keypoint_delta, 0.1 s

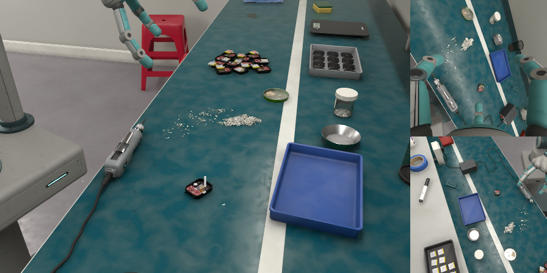R -85 269 837, 63 78 5, 38 -25 -89, 169, tips 0 -94 179, 82 47 179, -82 47 179. Camera 554, 0 54 84, 100 0 0

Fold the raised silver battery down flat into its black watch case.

R507505481500482507484526523t500506499i491495499m509495499
